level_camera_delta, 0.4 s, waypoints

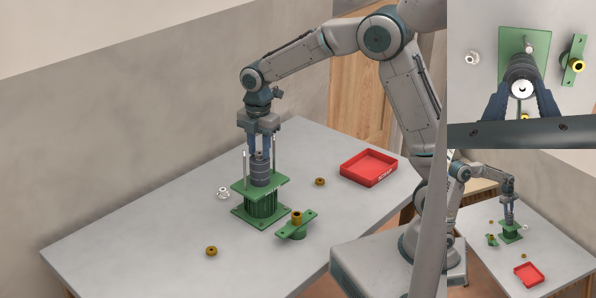R 56 730 1201, 0 100 0, 80 0 -60, 35. Camera 1719, -3 51 86, 100 6 0

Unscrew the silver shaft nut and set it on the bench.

R500500500500606500465
